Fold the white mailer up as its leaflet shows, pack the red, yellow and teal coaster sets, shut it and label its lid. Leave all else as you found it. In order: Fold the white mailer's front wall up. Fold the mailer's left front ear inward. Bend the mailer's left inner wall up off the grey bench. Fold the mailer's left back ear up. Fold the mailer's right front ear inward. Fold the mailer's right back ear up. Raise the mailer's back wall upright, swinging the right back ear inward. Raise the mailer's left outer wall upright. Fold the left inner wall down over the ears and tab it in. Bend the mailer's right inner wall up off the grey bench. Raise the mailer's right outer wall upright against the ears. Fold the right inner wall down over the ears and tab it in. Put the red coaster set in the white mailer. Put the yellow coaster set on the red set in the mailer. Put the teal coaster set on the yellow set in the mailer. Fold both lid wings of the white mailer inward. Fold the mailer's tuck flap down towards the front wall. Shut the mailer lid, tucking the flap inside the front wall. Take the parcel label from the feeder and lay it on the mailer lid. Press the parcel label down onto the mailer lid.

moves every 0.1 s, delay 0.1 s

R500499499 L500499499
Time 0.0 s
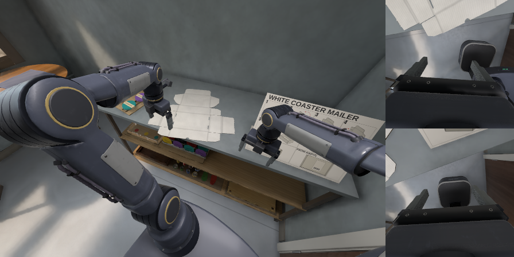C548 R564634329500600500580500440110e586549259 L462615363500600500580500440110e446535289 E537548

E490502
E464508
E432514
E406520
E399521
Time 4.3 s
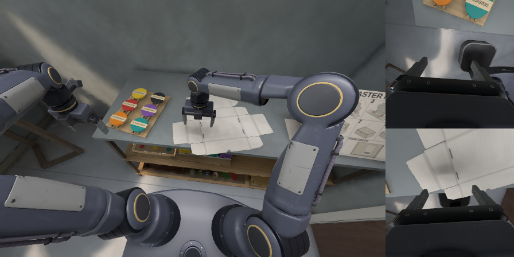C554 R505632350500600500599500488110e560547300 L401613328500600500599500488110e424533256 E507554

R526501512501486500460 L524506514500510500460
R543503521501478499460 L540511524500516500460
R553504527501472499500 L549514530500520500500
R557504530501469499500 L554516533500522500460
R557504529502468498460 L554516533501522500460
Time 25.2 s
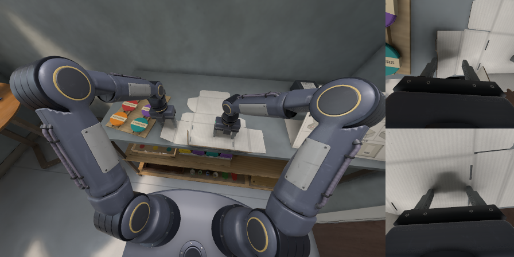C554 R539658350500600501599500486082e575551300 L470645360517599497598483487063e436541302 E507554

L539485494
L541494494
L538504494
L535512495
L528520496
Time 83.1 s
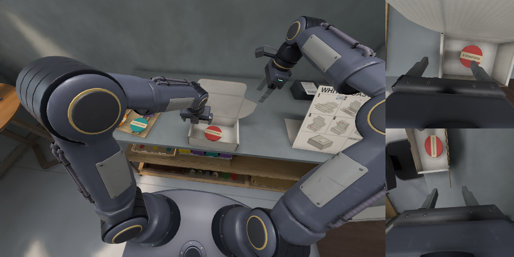C554 R567599363485599504518499598061e580541282 L496632356506594533599500483106e455532284 E507554

L426499513507500499500
L430499518506500499500
L432500527505500500500
L440500540
L447500551
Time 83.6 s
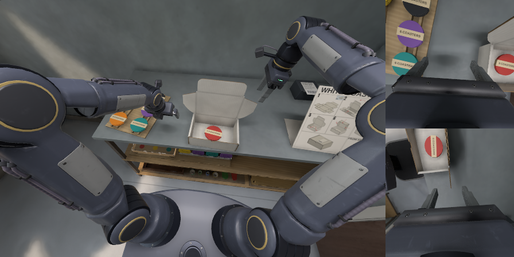C554 R567599363485599504519498598061e580541282 L463632366508590542598500482106e440532281 E507554

L453501557
L455502558
L455502559
L455501558
L456501558
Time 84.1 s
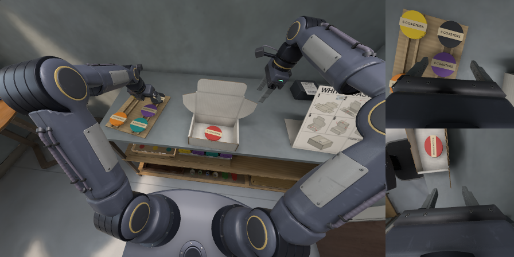C554 R567599363486599504519498598061e580541282 L436633400507591541598500483106e433544305 E507554

L456501558
L459504554
L462507549
L472515537
L485525520
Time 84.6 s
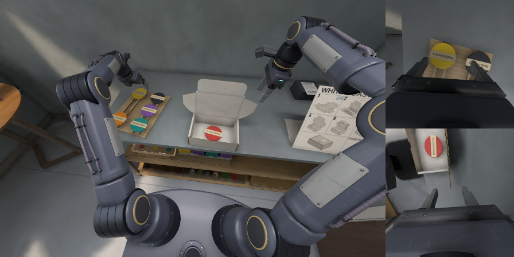C555 R567599363486599504519498598061e581541281 L417636424507591541598500483106e428562323 E507554

L496523507
L500511501
hold
hold
hold
L500500499
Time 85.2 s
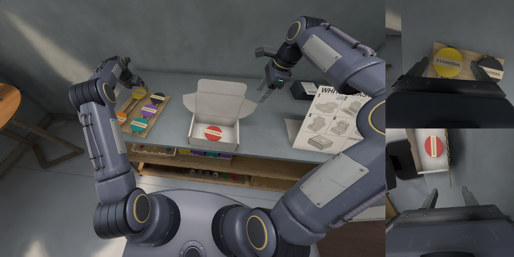C554 R567599363486599504519498598061e581541281 L414643428507591542598500483106e427571328 E507554

L497506499
L495513499
L496518499
L499518499501500500477
L500514499
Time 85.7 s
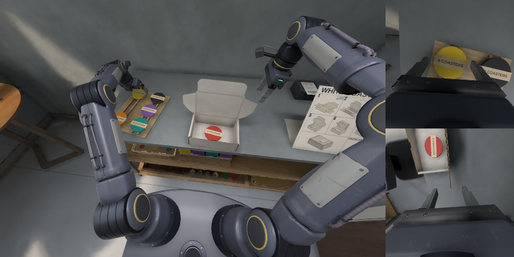C555 R567599363486599504519498598061e581541281 L413649428507590542598500483106e426573329 E507554

L500508499
hold
L500501498
hold
L500501498499500500492
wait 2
L500486498
L502469496
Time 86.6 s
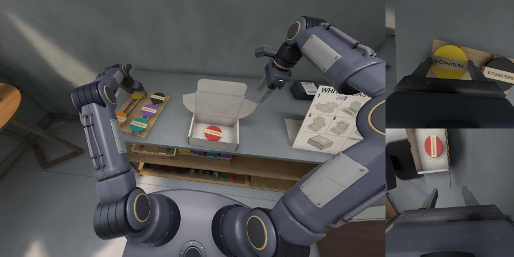C554 R567599363486599504519498598061e580541282 L413652428507590542598500483089e425574330 E507554

L512454487
L524452473
L536467459
L544485450
L549495444
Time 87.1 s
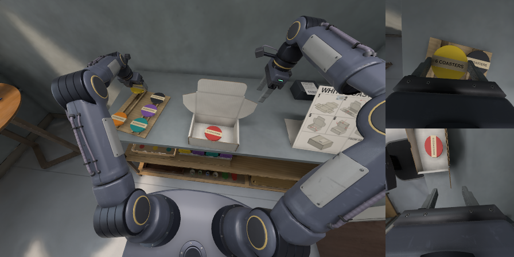C554 R567599363486599504519499598061e581541282 L421634418507590542599500483089e429557319 E507554

L550496442e519463459
L551496442
L551496443
L550496443
L551496442
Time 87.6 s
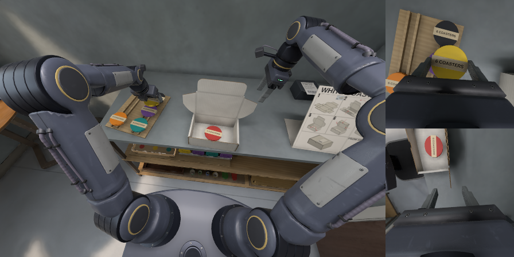C554 R567599363486599504518499598061e580541282 L450632386507590543599500483089e439536293 E507554

L550496444
L553496446
L559497458
L566498470
L572499480
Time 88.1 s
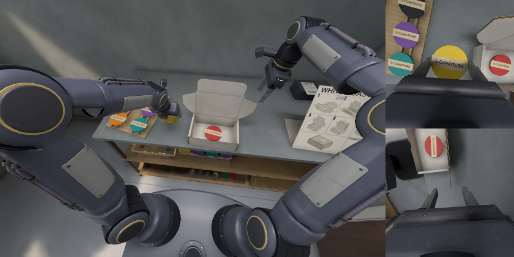C554 R567599363486599504519499598061e580541282 L475630362507590542599500483089e444531280 E507554

L573499486
L574499488
L572502488
L562519492
L546539498
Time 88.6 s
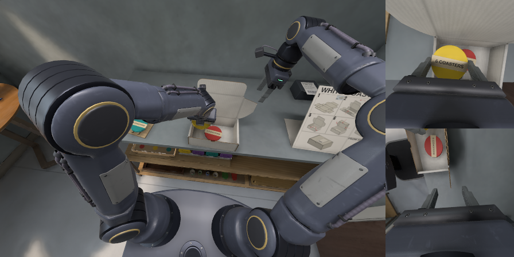C554 R567599363486599504519498598061e580541282 L513631354507590542599501483089e468532280 E507554

L525548502
L509545504
L499532503
L497520501500500499513
L498508499
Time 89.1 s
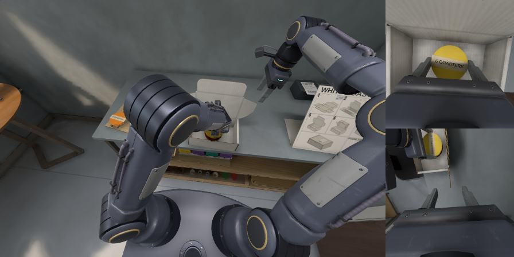C554 R567599363485599504519498598061e580541282 L526651355507590542599500483089e488542287 E507554

L498503499
hold
hold
hold
hold
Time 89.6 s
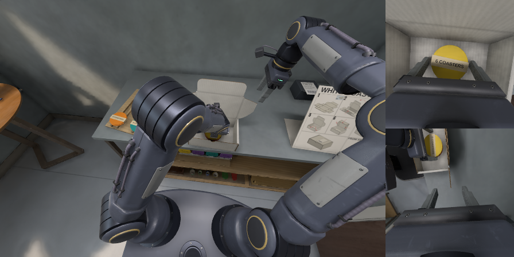C554 R567599363485599504519499598061e580541282 L526654355507590542599500483102e489543288 E507554

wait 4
L498499500
hold
hold
hold
L499485496499500500500
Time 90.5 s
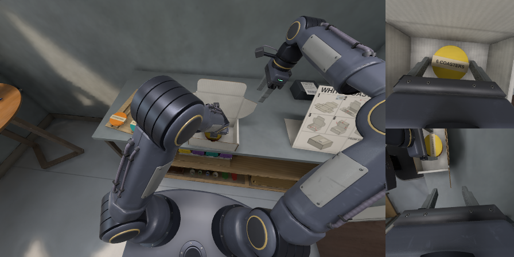C554 R567599363485599504519498598061e580541282 L525653355508590542599500483102e489543288 E507554

L497469494497500501504
L487452493494500501500
L474448494492500501500
L453461500491500501500
L436481507491500502500
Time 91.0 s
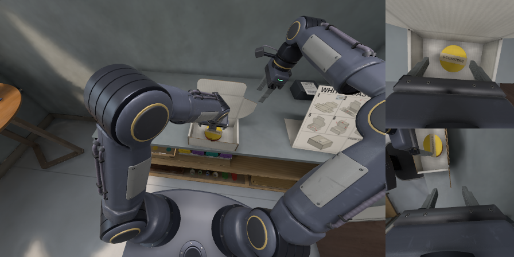C554 R567599363485599504519498598061e580541282 L518634353507594534598499483106e468534286 E507554

L427495511492500502500
L427499511492500502500
L426500511493500502500
L427500511494500501500
L428501509496500501500
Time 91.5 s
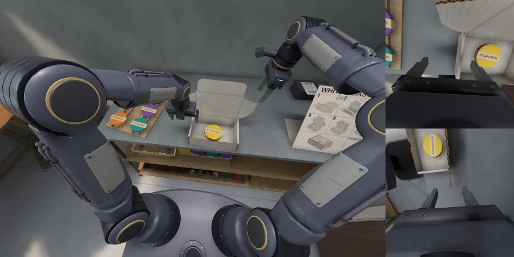C554 R567599363485599504519498598061e580541282 L481632359504598520598500482106e446533288 E507554

L426503508
L427504508
L427505508e482503500
L429508507
L434513506
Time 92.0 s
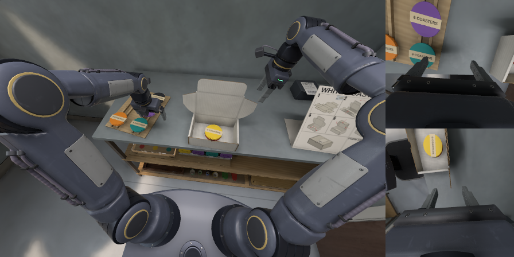C554 R567599363485599504519498598061e581541282 L443634363503598517598500483106e434535287 E507554

L455522504
L481527502
L496519500
hold
hold
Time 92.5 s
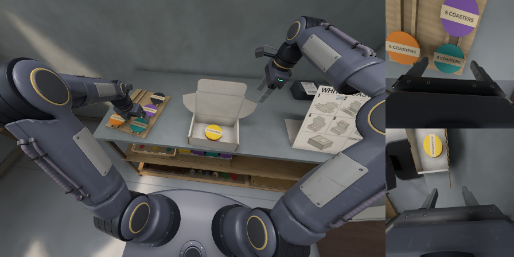C554 R567599363485599504519498598061e580541282 L427644365503598517598500483106e432538293 E507554

L501499499
hold
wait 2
L502500499
hold
hold
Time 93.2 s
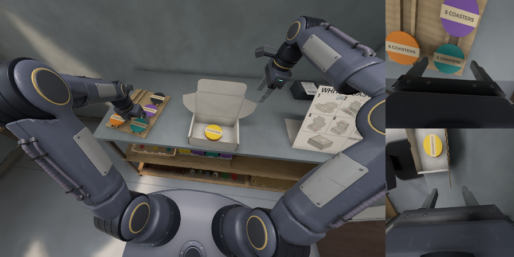C554 R567599363486599504519498598061e581541282 L428644365503598518598500483106e432538293 E507554

hold
L497506498
L495513497
L496518497
L499518499500500500477
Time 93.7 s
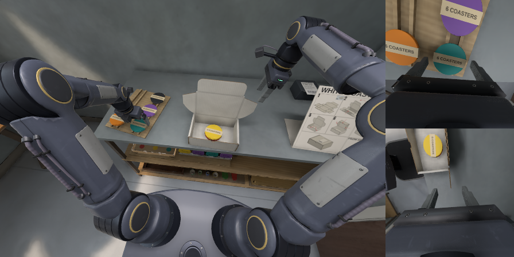C554 R567599363486599504519498598061e580541282 L427648364503598518598500483106e432538295 E507554

L500514500
L500508499
L500503499
hold
hold
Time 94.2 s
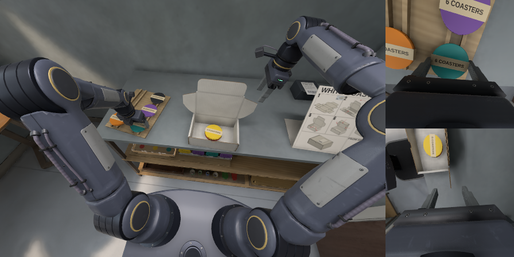C554 R567599363486599504519498598061e580541282 L426653364503598518598500483089e432540299 E507554

hold
L500500499500500500492
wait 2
L500484499
L503468499
L517453498
L535451496
L555463494
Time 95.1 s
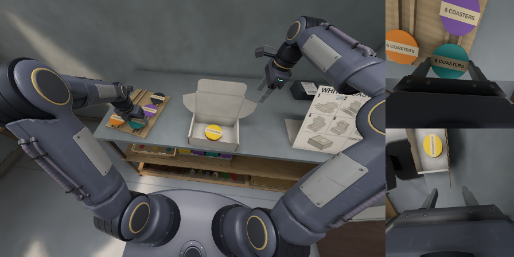C554 R567599363486599504519498598061e581541282 L431640364503598518598500483089e433535288 E507554

L569480493
L574491493
L576493492
L575494491
L574495490e535499506
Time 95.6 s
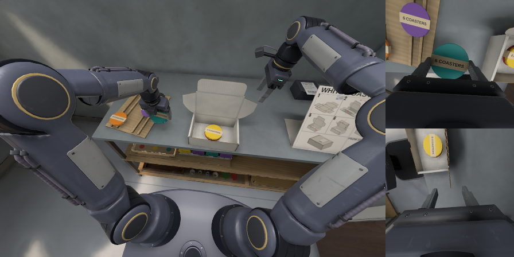C554 R567599363486599504519499598061e580541282 L463631361502598517598501483089e441533287 E507554

L577497489
L575499489
L576499489
L573501489
L567514490
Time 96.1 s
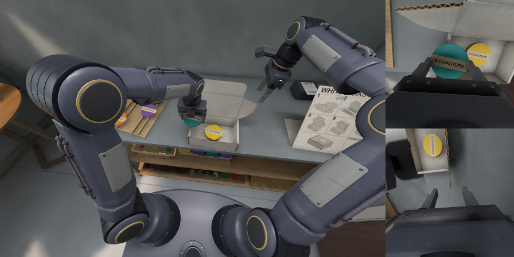C554 R567599363486599504519498598061e580541282 L507630356503598517599501483089e466536291 E507554

L554529494
L532540499
L511542502
L499533502
L498519501501500499513
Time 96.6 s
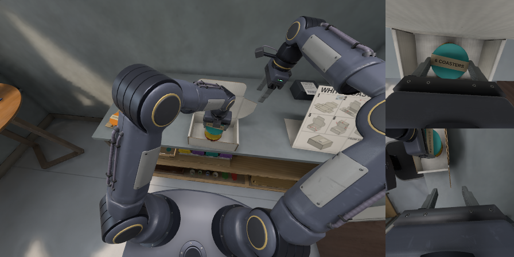C554 R567599363485599504519498598061e580541282 L526648354503598517598500483089e482544297 E507554

L498508500
hold
hold
hold
hold
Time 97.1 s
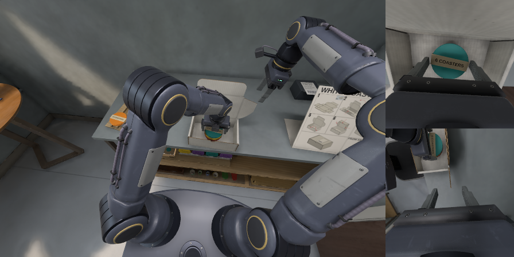C554 R567599363485599504519498598061e580541282 L526651354503598518598500483102e482544298 E507554

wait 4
L498499499
hold
hold
hold
L499489498500506500500
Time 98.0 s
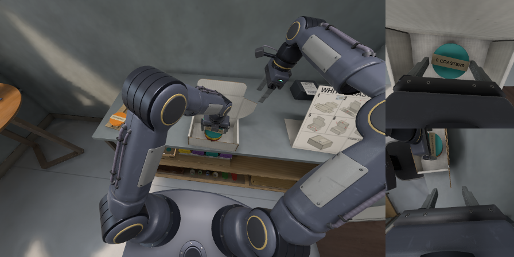C554 R567599363485599504519498598061e580541282 L525651354503598518598500483102e482544298 E507554

L498476496500513500500
L494459494499521501500
L489450493499527501460
L483451496500530501460
L477457498500531501460
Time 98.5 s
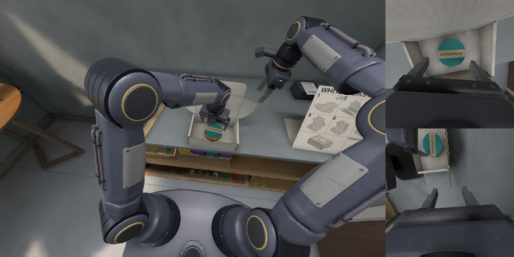C554 R567599363485599504519498598061e580541282 L521631352509598515585501447102e466537295 E507554

L472459500499531501500
L469460502499531501500
L467461508500531501472
L467465514500531501500
L468469523499532501500
